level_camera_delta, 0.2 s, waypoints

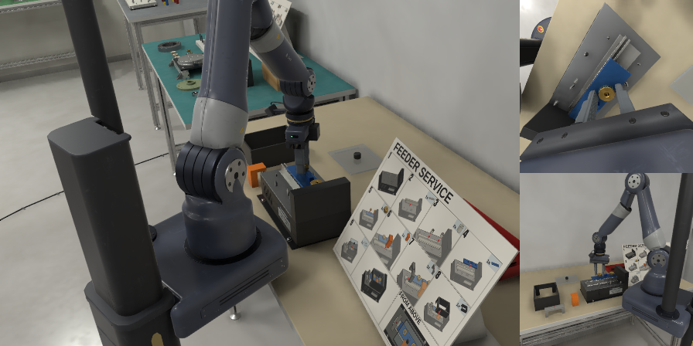R 47 653 1218, 0 100 0, 31 0 95, 35. Base. Camera 1629, -5 48 88, 100 10 0

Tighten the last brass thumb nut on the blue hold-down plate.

R500500500500444500500 B500500500
